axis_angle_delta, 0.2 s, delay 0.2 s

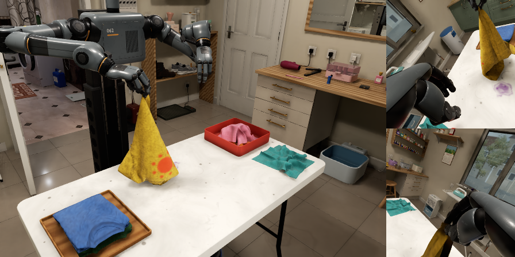R 610 -218 400, 23 43 -87, 83 38 40, 0, tips 18 44 121, 24 58 124, 6 53 123, -14 43 56. L 552 122 382, 0 0 -100, -82 57 0, 29, tips 17 -24 124, 26 -70 125, 6 -70 125, -13 -40 67. Base. Camera 1432 -777 735, -64 63 -43, 69 72 4

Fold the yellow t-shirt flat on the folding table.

right position: -0.6 0.2 0.0; thumb: 0.1 1.1 -0.4; index: -0.1 -1.0 -0.4; middle: 0.0 -0.5 -0.3; ring: 0.0 0.0 0.0
left position: 0.2 -0.9 -1.1; rotation: -0.77 0.60 -0.24 3.1; gripper: 3.0; thumb: 0.0 0.0 0.0; index: 0.0 0.0 0.0; middle: 0.0 0.0 0.0; ring: 0.0 0.0 0.0
base: 0.0 0.0 0.0
